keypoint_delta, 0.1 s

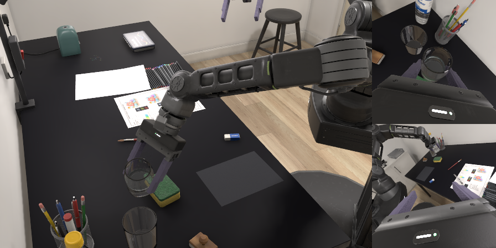R 186 473 1274, -24 54 -81, -91 16 37, 110. L -124 657 652, -46 81 -36, -78 -18 60, 71. Camera 766, -1 60 80, 100 1 0

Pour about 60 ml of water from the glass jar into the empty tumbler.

R500500500500500500500499500 L502498485507502497493503513
